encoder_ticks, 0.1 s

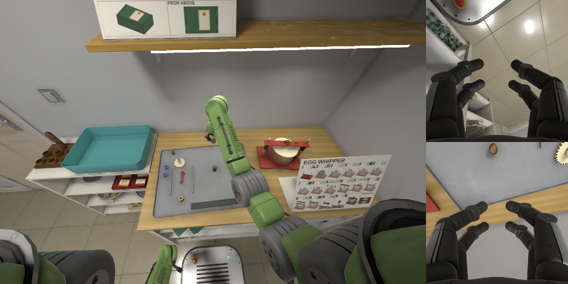R joints -17 18 45 55 43 -132 -14, 626 -59 1085, 24 -3 -97, 22 97 3, 26, tips 19 -21 146, 18 21 147, -18 21 146, -18 -22 146. L joints -2 -18 -12 72 146 58 147, 130 255 605, -9 24 -97, -83 51 21, 40, tips 18 28 147, 18 -28 147, -18 -28 147, -18 28 147. Torso joints 836. Base. Camera 109 -5 1678, 64 -4 -77, -7 -100 0
1857,2256,2555,2676,2534,541,1893,26,19,-21,146,18,21,147,-18,21,146,-18,-22,146,2025,1844,1909,2870,3714,2707,3719,40,18,28,147,18,-28,147,-18,-28,147,-18,28,147,836,0,0,2048

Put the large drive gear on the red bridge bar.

1798,2285,2506,2686,2504,616,1766,26,19,-21,146,18,21,147,-18,21,146,-18,-22,146,2026,1844,1909,2870,3715,2707,3718,40,18,28,147,18,-28,147,-18,-28,147,-18,28,147,836,0,0,2048
